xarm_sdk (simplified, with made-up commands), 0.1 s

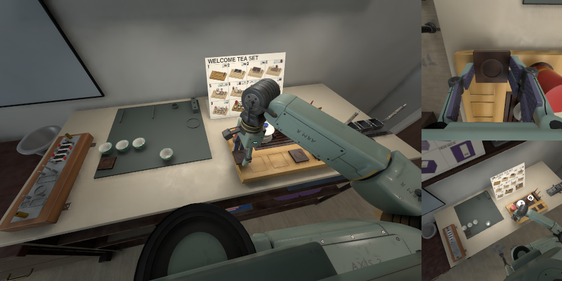R 503 -188 90, 0 1 -100, 100 1 0, 57. Base. Head -11 50. Camera 232 -15 528, 63 -12 -77, -19 -98 0
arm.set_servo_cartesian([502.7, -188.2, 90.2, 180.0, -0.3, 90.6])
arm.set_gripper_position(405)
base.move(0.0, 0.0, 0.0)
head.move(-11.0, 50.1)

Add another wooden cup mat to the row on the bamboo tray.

arm.set_servo_cartesian([494.6, -245.7, 91.2, 180.0, 0.1, 90.6])
arm.set_gripper_position(364)
base.move(0.1, 0.0, 0.0)
